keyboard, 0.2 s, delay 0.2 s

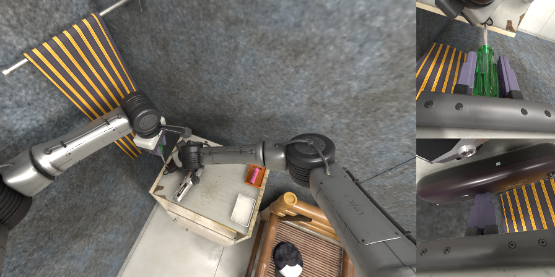R -105 715 349, -33 82 48, -83 0 -56, 0. L -158 556 293, 0 100 -1, -27 -1 -96, 28. Base. Head -10 60. Camera 767, 0 87 50, 100 0 0

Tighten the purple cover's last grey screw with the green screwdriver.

L> x28
